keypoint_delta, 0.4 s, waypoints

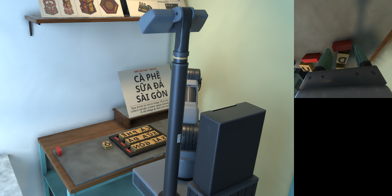R 264 734 1554, 0 100 0, 59 0 81, 60. Base. Camera 790, 1 35 94, 100 -4 0

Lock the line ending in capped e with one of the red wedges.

R500512500512500515488500483 B500500500
